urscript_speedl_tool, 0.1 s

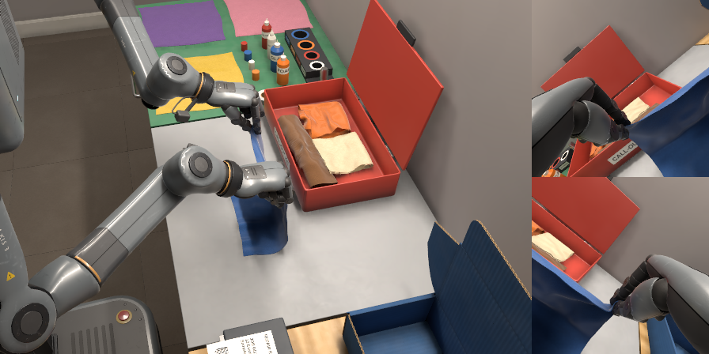R 33 819 732, 35 93 10, 89 -36 27, 0, tips 14 43 124, 24 51 125, 6 45 63, -14 43 56. L -21 820 943, 36 93 4, -92 36 -12, 0, tips 14 -41 124, 24 -52 125, 6 -44 67, -13 -42 60. Base. Camera 971, 0 72 69, 100 -1 0

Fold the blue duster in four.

speedl(in_tool([-0.007, 0.027, 0.081, -0.02, -0.02, -0.01]), a=5) # right
rq_move(253) # right
set_thumb([0.000, 0.000, 0.000]) # right
set_index([0.000, 0.000, 0.000]) # right
set_middle([0.000, 0.000, 0.000]) # right
set_ring([0.000, 0.000, 0.000]) # right
speedl(in_tool([-0.007, -0.028, 0.081, 0.00, 0.00, 0.00]), a=5) # left
rq_move(255) # left
set_thumb([0.000, 0.000, 0.000]) # left
set_index([0.000, 0.000, 0.000]) # left
set_middle([0.000, 0.000, 0.000]) # left
set_ring([0.000, 0.000, 0.000]) # left
set_base([0.000, 0.000, 0.00])
